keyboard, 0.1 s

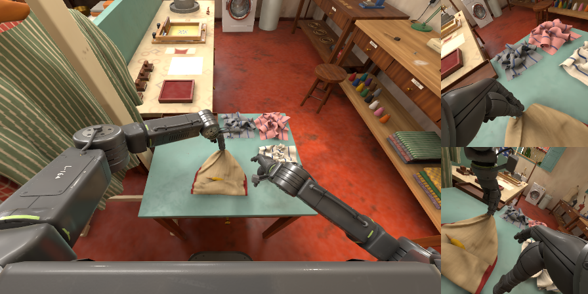R 127 575 296, -25 97 5, 5 -4 100, 81, tips 13 -10 103, 20 90 104, 5 90 105, -8 34 55, -18 33 50. L 6 609 431, 21 92 -32, -4 -32 -95, 0, tips 12 -35 106, 21 -39 104, 4 -41 106, -9 -36 47, -18 -35 43. Base. Head 0 54. Camera 1498, 0 82 58, 100 0 0

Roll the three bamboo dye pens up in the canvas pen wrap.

R> a10 f2 l1 L> f5 w3 i1 j1
